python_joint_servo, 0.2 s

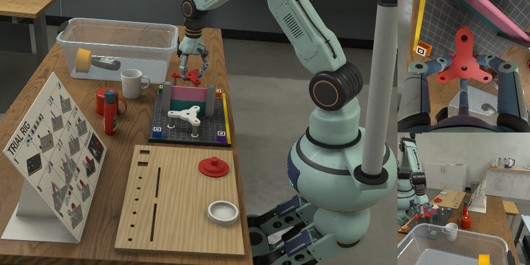R joints 44 32 88 9 53 -48, 382 -378 131, 0 0 -100, 100 -1 0, 54, tips 0 -34 146, 31 18 146, -31 18 146. Torso joints 204. Base. Camera 416 1236 862, -5 -85 -52, -100 0 8
arm.servo_j([0.761, 0.558, 1.532, 0.159, 0.929, -0.844])
arm.gripper.move(0.054)
arm.move_thumb(0.000, -0.034, 0.146)
arm.move_index(0.031, 0.018, 0.146)
arm.move_middle(-0.031, 0.018, 0.146)
torso.move(0.204)
base.move(0.000, 0.000, 0.000)

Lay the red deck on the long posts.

arm.servo_j([0.760, 0.565, 1.536, 0.160, 0.918, -0.846])
arm.gripper.move(0.039)
arm.move_thumb(0.000, -0.022, 0.143)
arm.move_index(0.015, 0.009, 0.141)
arm.move_middle(-0.014, 0.010, 0.140)
